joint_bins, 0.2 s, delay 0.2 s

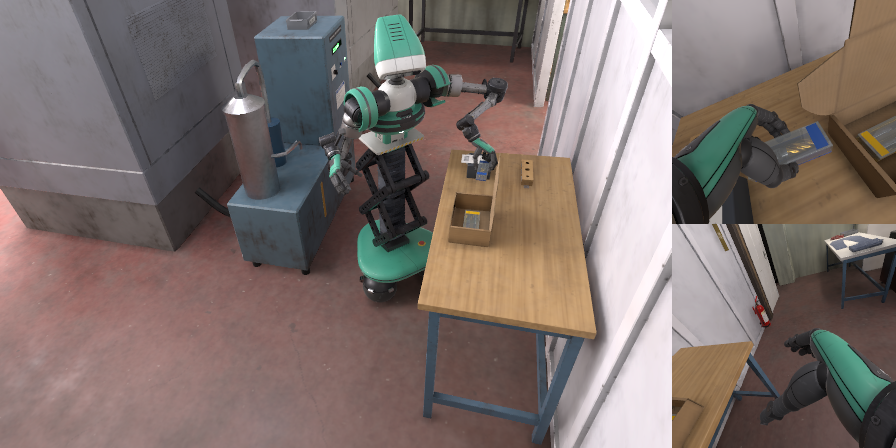R joints -6 15 57 142 50 -86 51, 364 -436 257, 66 44 -61, 58 -82 3, 96, tips 15 -12 123, 21 106 124, 4 106 125, -13 107 122, -28 104 102. L joints 79 61 -87 132 35 -85 123, 465 170 143, 26 -27 -93, -75 -67 -1, 39, tips 14 -19 124, 23 -73 125, 7 -73 125, -10 -43 56, -22 -41 51. Torso joints 300. Base. Camera 1747 -1148 1302, -71 31 -63, 47 88 -9

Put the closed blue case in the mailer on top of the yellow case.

128 128 128 128 128 128 128 255 128 128 128 128 128 128 128 128 128 128 128 128 128 128 128 129 91 127 108 127 114 140 64 128 128 128 128 128 128 128 128 128 128 128 128 128 128 128 128 128 128 128
